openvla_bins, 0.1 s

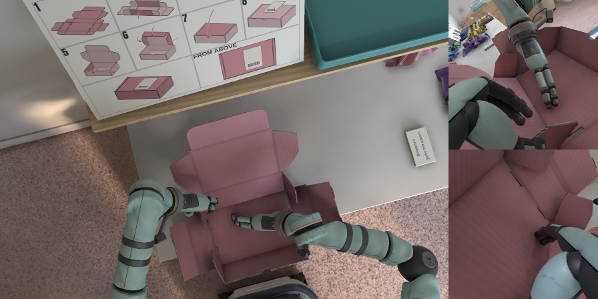R 98 184 1175, -2 -10 99, -100 3 -1, 81, tips 13 -31 89, 18 110 90, 4 111 91. L -57 156 1076, 8 35 94, -96 27 -2, 27, tips 13 -20 104, 18 -59 105, 4 -59 105. Base. Camera 1184, 0 -9 -100

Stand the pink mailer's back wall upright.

128 128 128 128 128 128 255 128 128 128 128 128 128 128 128 128 128 129 135 128 128 129 63 128 126 128 128 131 128 128 131 128 128 128 128
